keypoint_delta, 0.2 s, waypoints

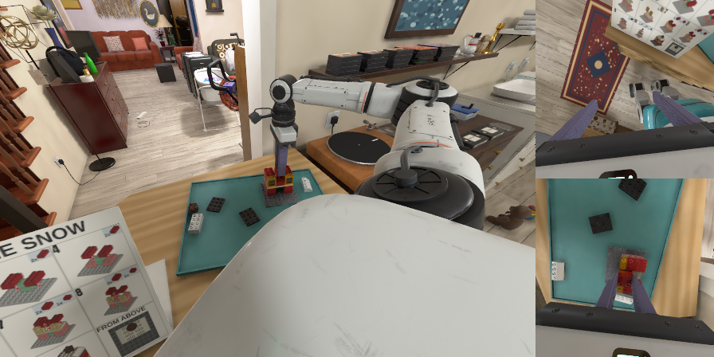R 42 409 536, 0 100 0, -21 0 98, 30. L -301 150 -210, 0 100 0, 50 0 87, 128. Base. Head -60 40. Camera 532, 0 65 76, 100 0 0

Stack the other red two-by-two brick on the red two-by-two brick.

R500502499498500512502500492 L500500500 B500500500 E500500
